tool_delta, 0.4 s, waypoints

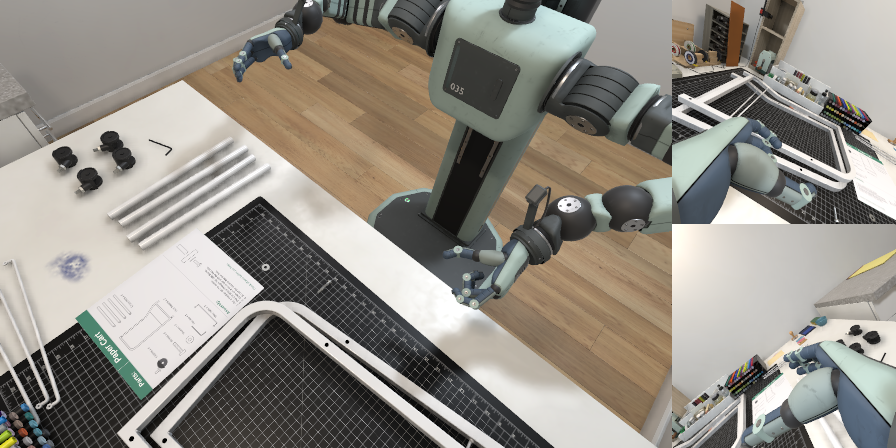R -132 464 708, 10 7 -99, -99 5 -10, 81, tips 13 -10 103, 18 89 104, 3 90 105, -11 90 102. L 193 548 298, -93 32 17, 12 -18 98, 32, tips 14 -8 105, 13 -67 91, 5 -37 62, -9 -34 56. Camera 724, 2 81 58, 100 -3 0

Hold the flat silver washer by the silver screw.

R500501499500500500500 L503512608477469529492t499494485i501508500m500500500r500500500
